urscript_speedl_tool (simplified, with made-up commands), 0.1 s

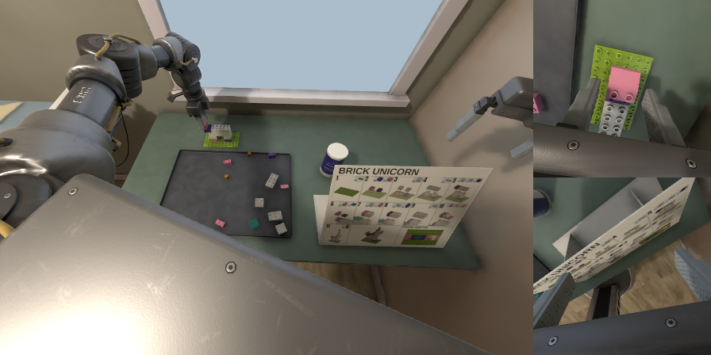R 456 307 274, 0 100 0, 92 0 -39, 110. L -269 583 637, 0 100 0, 4 0 100, 47. Head 23 58. Camera 693, 0 85 52, 100 0 0

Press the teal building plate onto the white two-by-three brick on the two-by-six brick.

right: speedl(in_tool([0.000, 0.000, 0.000, 0.00, 0.00, 0.00]), a=5)
right: rq_move(0)
left: speedl(in_tool([-0.082, -0.125, -0.092, -0.02, 0.00, 0.26]), a=5)
left: rq_move(145)
set_head([0.00, 0.00])
